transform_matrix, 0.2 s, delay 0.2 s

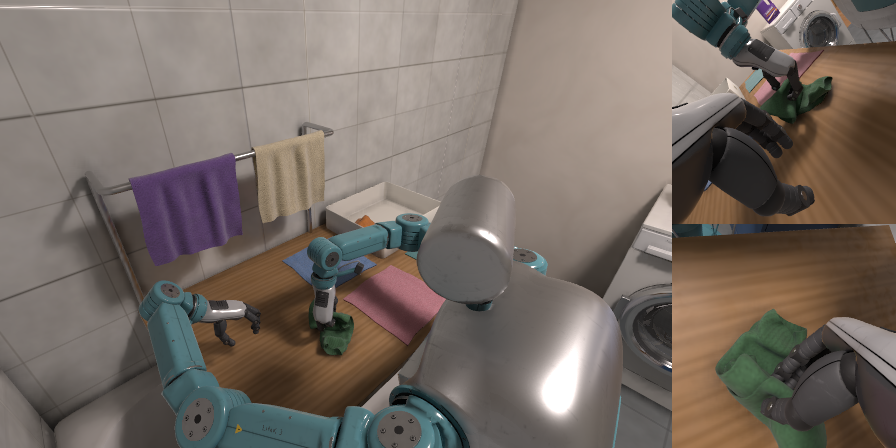R 486 -34 53, 20 -44 -87, -33 81 -49, 11, tips 15 29 124, 21 54 125, 4 57 125. L 588 183 97, -7 -19 -98, 31 93 -20, 46, tips 15 -16 124, 21 -77 125, 4 -77 125. Base. Camera 30 456 762, 57 -64 -51, -75 -66 -1
right matrix: -0.924 -0.329 0.196 0.486 -0.383 0.810 -0.444 -0.034 -0.012 -0.485 -0.874 0.053; gripper: 0.011; thumb: 0.015 0.029 0.124; index: 0.021 0.054 0.125; middle: 0.004 0.057 0.125
left matrix: -0.949 0.310 -0.065 0.588 0.317 0.929 -0.190 0.183 0.001 -0.201 -0.980 0.097; gripper: 0.046; thumb: 0.015 -0.016 0.124; index: 0.021 -0.077 0.125; middle: 0.004 -0.077 0.125
base: 0.000 0.000 0.000

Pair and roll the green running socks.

right matrix: -0.880 -0.360 0.310 0.474 -0.475 0.676 -0.563 -0.019 -0.007 -0.643 -0.766 0.052; gripper: 0.000; thumb: 0.015 0.038 0.122; index: 0.021 0.048 0.123; middle: 0.004 0.056 0.124
left matrix: -0.949 0.310 -0.064 0.588 0.316 0.929 -0.191 0.183 0.001 -0.202 -0.979 0.097; gripper: 0.047; thumb: 0.015 -0.016 0.125; index: 0.021 -0.078 0.125
